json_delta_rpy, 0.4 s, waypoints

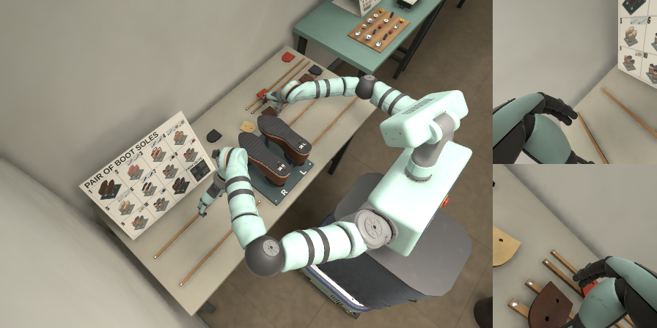R 689 -110 57, 0 0 -100, 99 -13 1, 74, tips 12 -4 105, 18 83 106, 4 83 106. L 509 422 215, 3 -1 -100, 0 -100 1, 67, tips 13 0 105, 17 -79 105, 4 -79 106. Base. Camera 178 613 1158, 32 -35 -88, -74 -67 -1

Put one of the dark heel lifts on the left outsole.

{"right": {"position": {"x": 0.7, "y": 0.1, "z": -40.8}, "rotation": {"roll": -0.1, "pitch": 0.1, "yaw": 0.5}, "thumb": {"thumb_x": 0.1, "thumb_y": -0.4, "thumb_z": 0.0}, "index": {"index_x": -0.1, "index_y": -0.1, "index_z": 0.0}, "middle": {"middle_x": 0.0, "middle_y": 0.2, "middle_z": 0.0}}, "left": {"position": {"x": 0.2, "y": -0.1, "z": -0.1}, "rotation": {"roll": 0.1, "pitch": 0.0, "yaw": 0.0}, "thumb": {"thumb_x": 0.7, "thumb_y": -0.1, "thumb_z": 0.0}, "index": {"index_x": -0.1, "index_y": -0.4, "index_z": -0.1}, "middle": {"middle_x": 0.1, "middle_y": 0.1, "middle_z": 0.1}}, "base": {"forward": 0.0, "left": 0.1, "turn_left": 0.0}}
